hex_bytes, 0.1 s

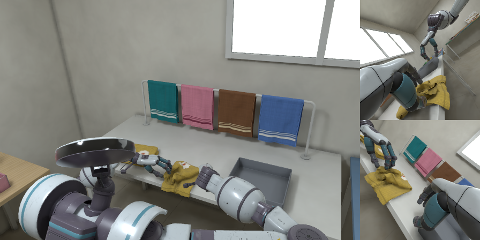R 99 908 1104, 16 94 31, 2 -32 95, 40, tips 22 28 153, 30 88 155, 6 88 154. L -129 952 1260, 63 78 3, -77 61 19, 40, tips 21 -27 153, 30 -88 154, 6 -88 154. Base. Camera 1816, -2 44 90, 100 4 0

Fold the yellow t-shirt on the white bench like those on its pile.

800800800800800800AA98008008008008008008008008007F28197A67CF7DD7C7A97800800800800800800800800800800800800
